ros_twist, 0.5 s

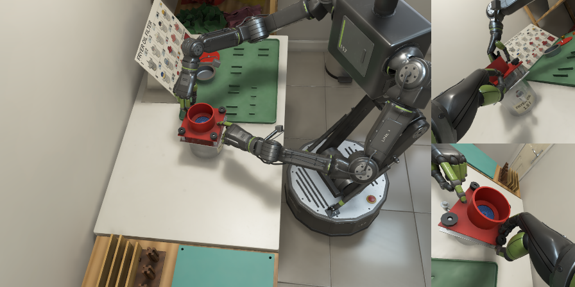R 626 -228 923, 0 0 -100, 73 68 0, 29, tips 15 25 124, 24 69 125, 6 68 125, -9 41 66, -21 39 60. L 551 -51 875, 29 -51 -81, -41 70 -58, 0, tips 33 -78 95, 29 -109 122, 5 -40 64, -10 -38 58, -22 -37 55. Base. Camera 823 773 2087, -15 -55 -82, -92 38 -9

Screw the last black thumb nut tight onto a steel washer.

right_twist: {linear: {x: 0.002, y: 0.000, z: -0.001}, angular: {x: 0.00, y: 0.00, z: 0.02}}
right_gripper: {position: 0.019}
right_thumb: {thumb_x: 0.000, thumb_y: 0.002, thumb_z: 0.000}
right_index: {index_x: 0.000, index_y: -0.017, index_z: 0.000}
right_middle: {middle_x: 0.000, middle_y: -0.015, middle_z: 0.000}
right_ring: {ring_x: 0.000, ring_y: 0.000, ring_z: 0.000}
right_little: {little_x: 0.000, little_y: 0.000, little_z: 0.000}
left_twist: {linear: {x: 0.000, y: 0.000, z: 0.000}, angular: {x: 0.00, y: 0.00, z: 0.00}}
left_gripper: {position: 0.000}
left_thumb: {thumb_x: 0.000, thumb_y: 0.000, thumb_z: 0.000}
left_index: {index_x: 0.000, index_y: 0.000, index_z: 0.000}
left_middle: {middle_x: 0.000, middle_y: 0.000, middle_z: 0.000}
left_ring: {ring_x: 0.000, ring_y: 0.000, ring_z: 0.000}
left_little: {little_x: 0.000, little_y: 0.000, little_z: 0.000}
cmd_vel: {linear: {x: 0.000, y: 0.000}, angular: {z: 0.000}}
